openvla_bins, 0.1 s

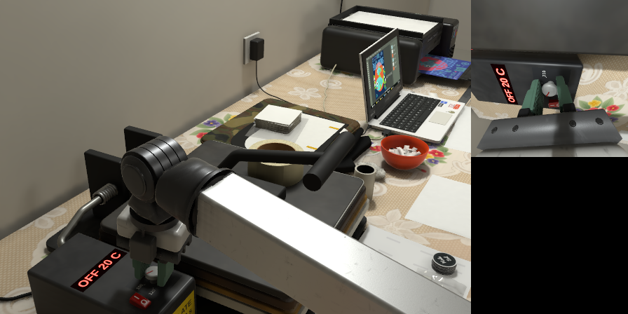R -121 167 813, -9 83 55, 95 25 -21, 26. Camera 657, 0 -88 -48

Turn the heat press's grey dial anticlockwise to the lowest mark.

128 128 127 132 100 109 0
